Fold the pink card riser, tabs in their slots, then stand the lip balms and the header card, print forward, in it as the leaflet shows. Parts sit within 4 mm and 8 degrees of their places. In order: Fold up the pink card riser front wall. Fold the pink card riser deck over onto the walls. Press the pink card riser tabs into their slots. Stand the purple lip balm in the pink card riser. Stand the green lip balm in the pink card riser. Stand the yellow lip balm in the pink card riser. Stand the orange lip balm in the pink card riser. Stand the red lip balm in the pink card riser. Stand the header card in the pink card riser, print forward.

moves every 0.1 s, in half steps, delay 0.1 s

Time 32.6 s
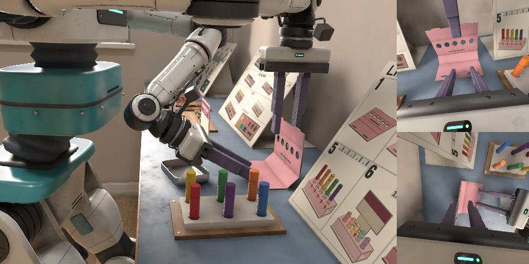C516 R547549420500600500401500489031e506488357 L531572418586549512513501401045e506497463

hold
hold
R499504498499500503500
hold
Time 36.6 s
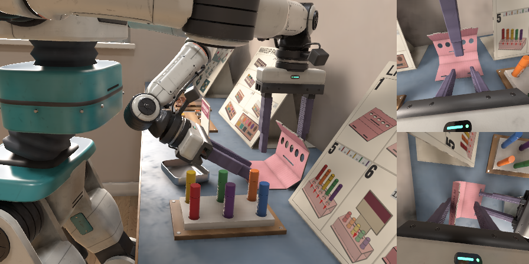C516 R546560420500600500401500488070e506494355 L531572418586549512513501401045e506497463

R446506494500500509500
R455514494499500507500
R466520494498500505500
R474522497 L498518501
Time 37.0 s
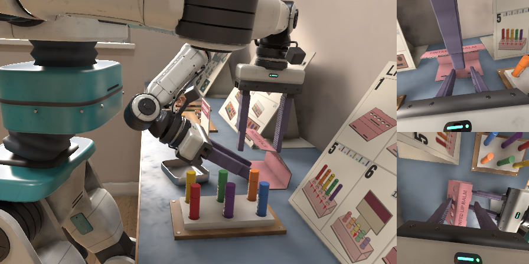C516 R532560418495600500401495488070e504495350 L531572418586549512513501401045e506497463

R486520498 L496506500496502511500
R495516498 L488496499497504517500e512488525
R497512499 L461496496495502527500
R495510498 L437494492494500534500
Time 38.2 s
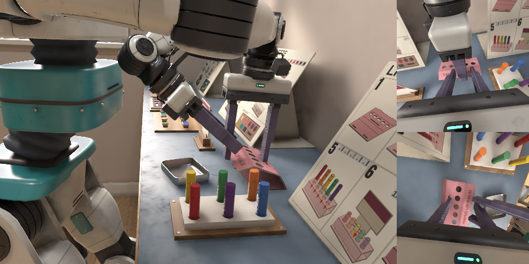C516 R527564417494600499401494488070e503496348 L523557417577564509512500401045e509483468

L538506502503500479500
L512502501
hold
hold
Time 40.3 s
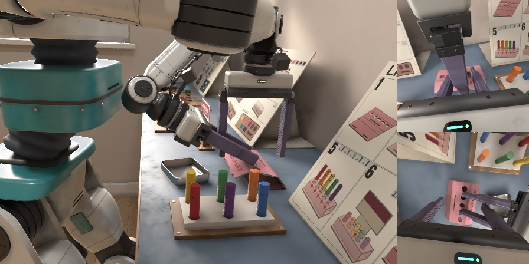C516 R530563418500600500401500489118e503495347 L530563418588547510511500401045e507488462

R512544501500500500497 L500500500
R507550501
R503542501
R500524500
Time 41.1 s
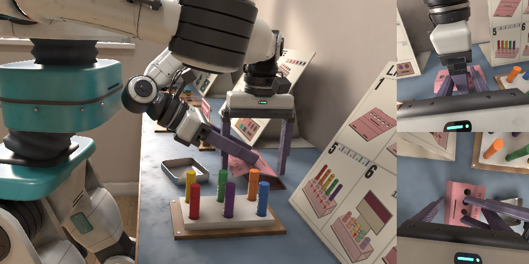C516 R531573418500600500401500489106e503500349 L530563418588547510511500401045e507488462

R500500500500500500490
R494500501500500504490
R496500500500500504490
R496500500500498504490
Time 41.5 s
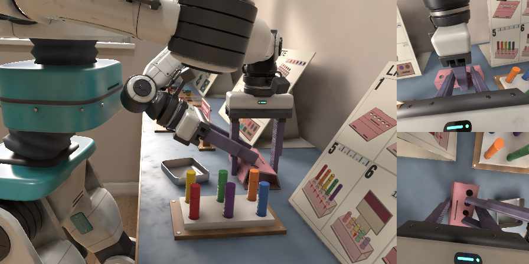C516 R532573418502600500401502490088e503500348 L530562418588547510511500401045e507488462

R499500498499500503490
R494500501500500504490
R496500500
hold
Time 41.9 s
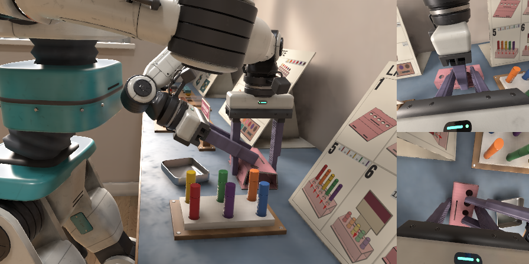C516 R532573418501600500401501490081e503500348 L530562418588547510511500401045e507488462

hold
hold
hold
hold
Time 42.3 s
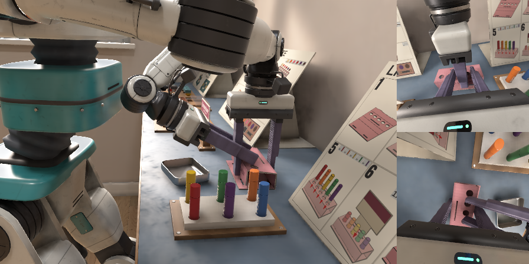C516 R532573418501600500401501490062e503500348 L530562418588547510511500401045e507488462

R497500499 L493506499
L483510497
R497502499 L481516498e496524495
R497504499498500501513 L487522500e498530501
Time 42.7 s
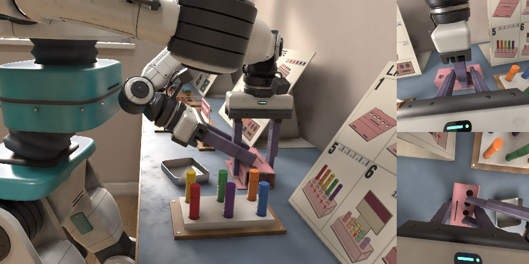C516 R531573418501600501401501490063e503500348 L529563417588546510511500401045e506489461

L494518501
R500502500
L496516500500502504500
L496514500
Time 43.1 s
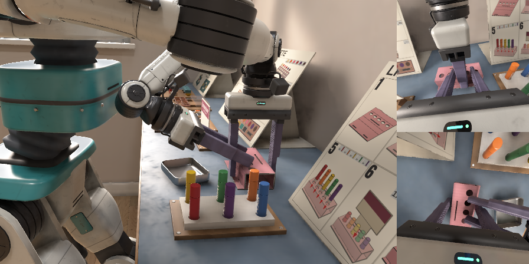C516 R531573418501600500401501490076e503500348 L528564417589545510512500401045e506492461

R500498500 L496508500
R500496500 L497502499
L502494499
L505488502
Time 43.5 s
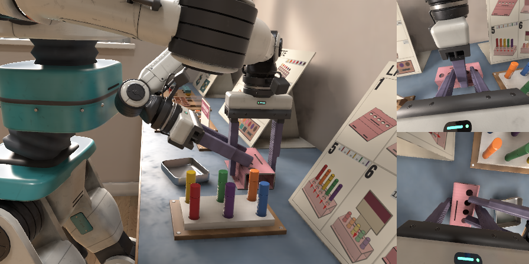C516 R531573418500600500401500490076e503500349 L528563417588546509511500401045e506491461

L505488502
hold
hold
hold
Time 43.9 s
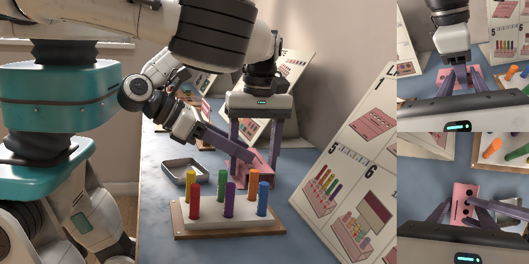C516 R531573418500600500401500490076e503500349 L528562418588547509511500401045e507489462

R500452500 L451484494499500516500
R508408498500500500460 L412462495497500530487
R542400496500500500460e503468501 L434434520494498534500e512430541
R571422482500500500460e509458514 L478420552489492534500e514378577
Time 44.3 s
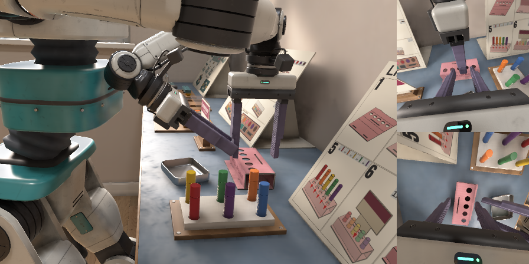C516 R532563418501600500401500490076e504495348 L519558417582557509511500401045e507487463

R548452442501500502460 L503432573479478534500e507372609
R502474400500500500479 L509452584470464534500e502412636
R458494383 L511464585465456534500e498462656
R437502388 L511470585465454534500
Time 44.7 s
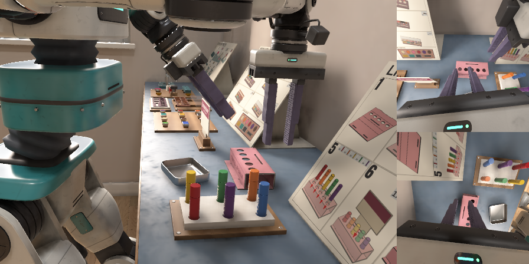C516 R540551406500600500401500490032e501489341 L517544431564576508526489404032e509464485

R423508397 L503478582468452530500
R416508400 L493486574472450529500
R412508402 L486496564479446525500
R417508408 L481502558484442523500
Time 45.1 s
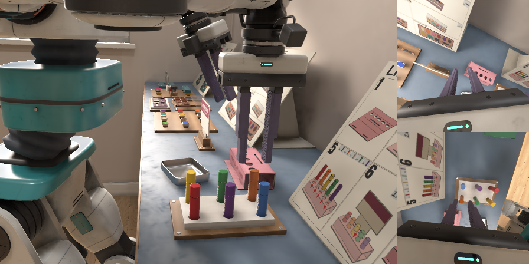C516 R522552380501600501401501490032e486490317 L517538450539592506566477428032e505465517

R447506443 L476506553484440523500
L473506555484440523500
R498502501 L473508555484442523500e465512558
L472508553486442522500
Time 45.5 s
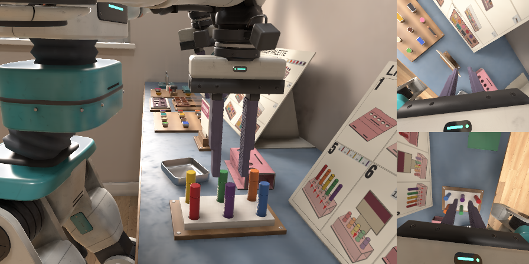C516 R513553370501600501401501490032e473490306 L511539462519598507593484467032e499469531

R499500498 L473506550486442522500
L475506547486446522500
L485504529492466515500
L493502510
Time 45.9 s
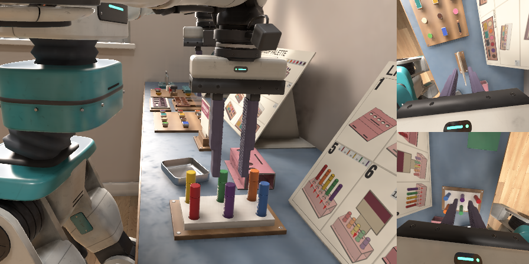C516 R513553370500600500401500490032e473490306 L506541472501600500600499508032e490473544

hold
hold
R503506496 L500500500500500500500
R506516493
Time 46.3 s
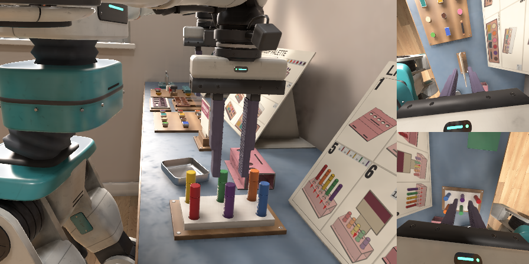C516 R513553370500600500401500490032e473490306 L505541473500600500600500510032e488474546

R504538494
R502552499
R500536500
R500512500
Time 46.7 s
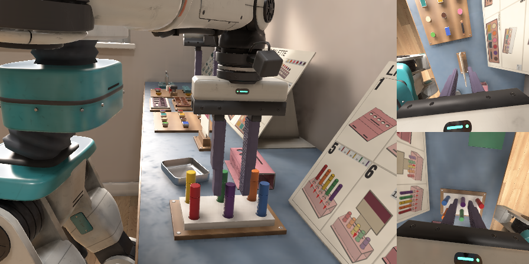C516 R514561369500600500401500490032e473493306 L505541472500600500599500510032e488474546

hold
R500500500500500500468
hold
hold
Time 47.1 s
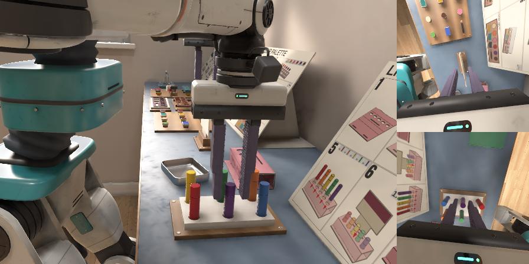C516 R514562369500600500401500490028e472494306 L505541473500600500599500510032e488474546

hold
R500492500
R500454500
R502416504e508466503
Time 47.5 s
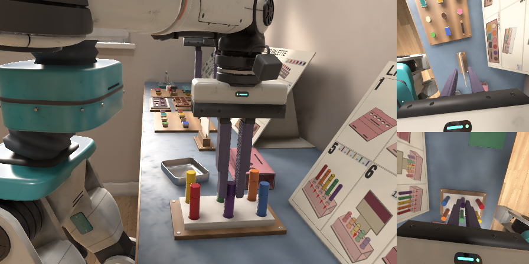C516 R514561369500600500401500490015e472493306 L505541472500600500599500510032e488474546

R508412523e527460516
R518430547
R529462572
R536490591
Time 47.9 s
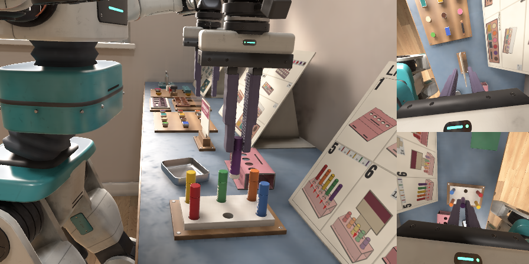C516 R517543376500600500401500490015e478486310 L505541472500600500599500510032e488475546

R539504599
R540504600
R540504600
R540510594
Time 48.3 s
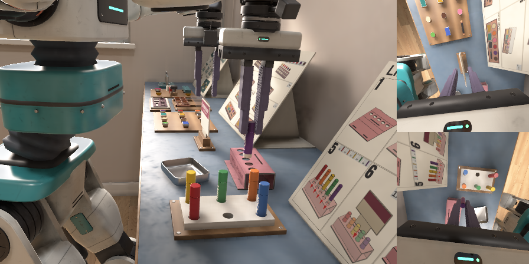C516 R524543394499600499401499490015e494486327 L505541473500600500599500510032e488474546

R525536559
R509560520
R502546499
R499518498
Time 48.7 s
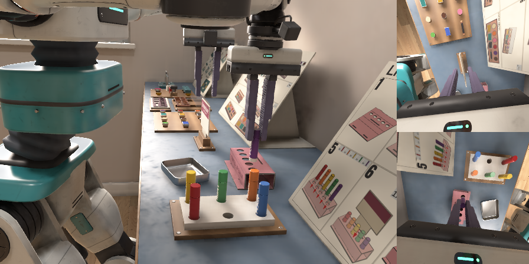C516 R529551408500600500401500490015e501489339 L505541472500600500599500510032e488474546

hold
hold
R499504498
R499510498
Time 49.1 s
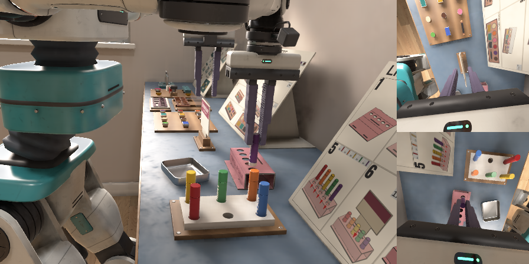C516 R529552408500600500401500490015e500490338 L505541473500600500599500510032e488474546

R500518500
R500520500
R500512500
hold
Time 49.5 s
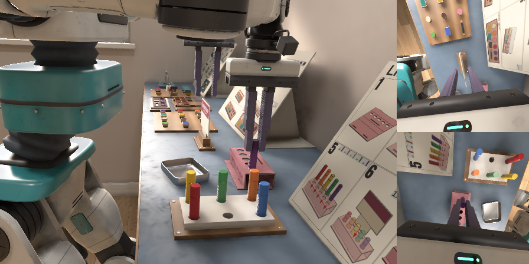C516 R529556407500600500401500490015e500492338 L505541473500600500599500510032e488474546

hold
R500522500
R500542500
R500536500
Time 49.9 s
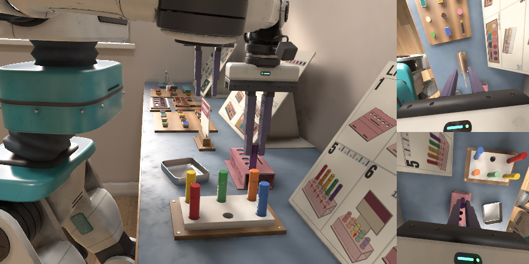C516 R529559407500600500401500490015e500493338 L505541473500600500599500510032e488474546

R500516500500500500517
R500506500
hold
hold
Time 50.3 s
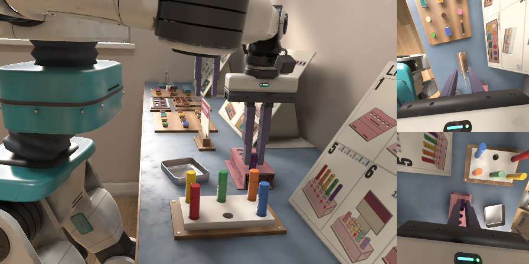C516 R529563407500600500401500490015e500495338 L505541473500600500599500510032e488474546

hold
hold
R500492500
R498462496
R492434488
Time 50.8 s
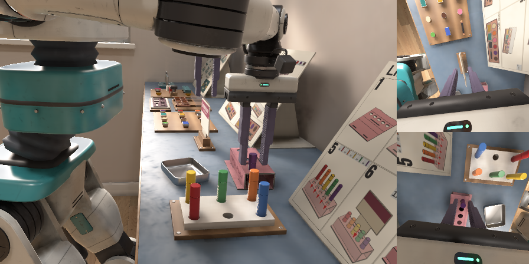C516 R529563407500600500401500490032e500495338 L505541473500600500599500510032e488474546

R474446464
R457476441
R448494427
R446500426
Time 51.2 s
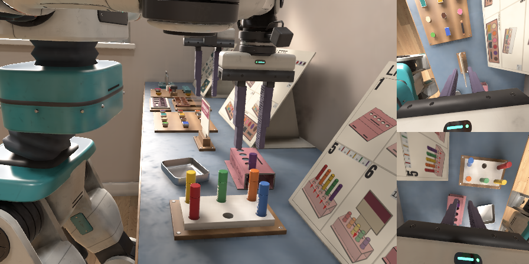C516 R525552402500600500401500490032e496490330 L505541473500600500599500510032e488474546

R444502427e444492431
R449504433
R470502459
R489502485
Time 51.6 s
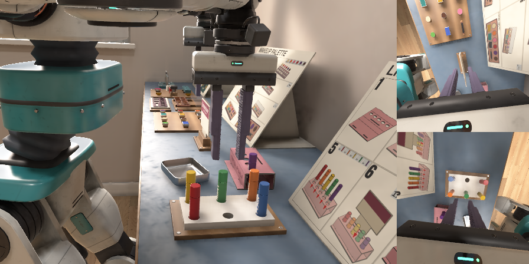C516 R513552384501600501401501490032e484489315 L505541472500600500599500510032e488474546

hold
hold
R504508494
R507518490
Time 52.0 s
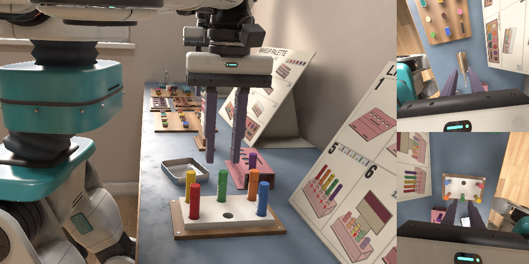C516 R511552383500600500401500490032e482490313 L505541473500600500599500510032e488474546

R504538494
R502552499
R500538500
hold
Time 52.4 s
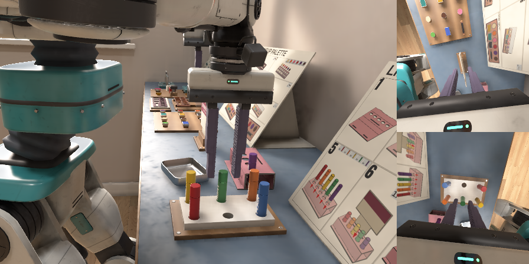C516 R512560381500600500401500490032e481493313 L505541473500600500599500510032e488474546

R500500500
R500498500499500498468
hold
R500500500500500500500
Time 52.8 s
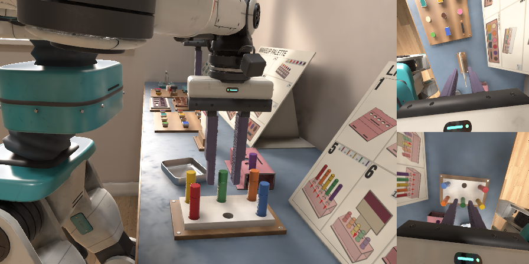C516 R512562381500600500401500490032e481494313 L505541473500600500599500510032e488474546

hold
hold
hold
R500494500
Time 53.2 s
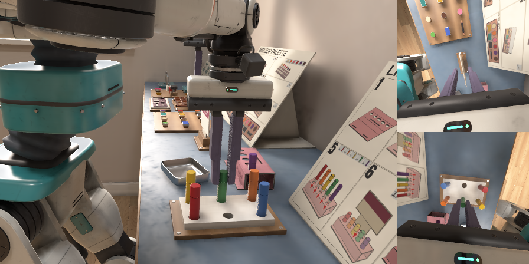C516 R512562381500600500401500490015e481494313 L505541472500600500599500510032e488474546

R500458500
R502420504
R507412514
R515426533
